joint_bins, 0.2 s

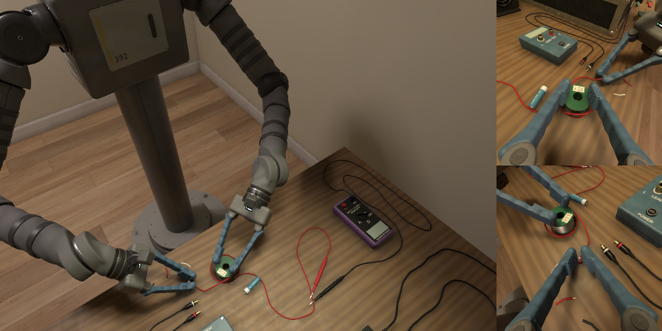R joints 25 48 -38 96 -115 52 131, 587 -207 20, 46 61 -64, 80 -60 0, 7. L joints 45 17 -61 76 -108 40 -52, 618 -116 49, 30 -83 -47, -94 -34 0, 30. Camera 924 -290 798, -51 42 -75, 64 77 -1

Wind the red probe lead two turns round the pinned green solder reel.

126 133 130 126 139 130 114 0 128 128 128 128 128 128 128 63
